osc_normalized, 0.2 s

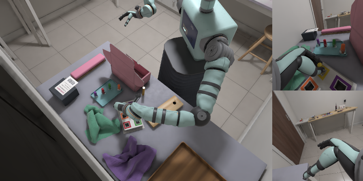R 413 -333 155, 81 24 -54, 17 -97 -18, 81, tips 13 -10 103, 18 89 104, 3 90 105. L 549 238 56, -21 -46 -87, -93 37 3, 9, tips 13 -27 104, 18 -49 105, 3 -50 105. Base. Camera 607 702 988, -15 -49 -86, -97 25 3

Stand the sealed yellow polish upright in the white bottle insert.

[0.000, 0.000, 0.000, 0.000, 0.000, 0.000, -1.00, 0.000, 0.000, 0.000, 0.000, 0.000, 0.000, 0.000, 0.000, 0.000, 0.000, 0.000, -0.026, 0.000, 0.000, 0.000, 0.82, -0.007, 0.050, 0.014, 0.005, -0.031, 0.010, -0.001, -0.017, 0.006, 0.000, 0.000, 0.000]
